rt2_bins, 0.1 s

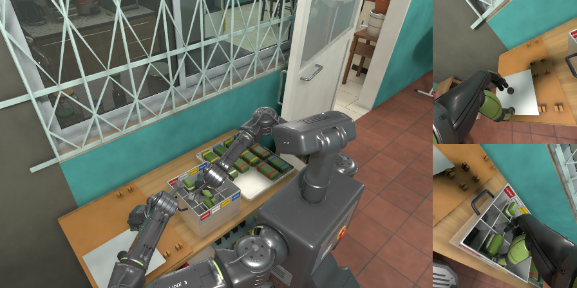R 424 5 149, -12 -20 -97, 99 -12 -10, 39, tips 15 9 125, 15 82 125, 6 45 62, -10 42 56, -22 41 51. L 432 283 218, 1 0 -100, -96 -28 -1, 50, tips 15 -14 124, 24 -79 125, 7 -79 125, -10 -40 66, -22 -39 60. Base. Camera -184 574 1089, 55 -56 -62, -72 -70 -1

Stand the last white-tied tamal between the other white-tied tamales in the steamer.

0 129 124 136 128 128 133 152 128 128 128 128 128 128 128 127 130 128 127 130 128 127 129 128 128 128 128 128 128 123 128 128 128 128 128 128 128 128 128 128 128 128 128 128 128 128 128 128
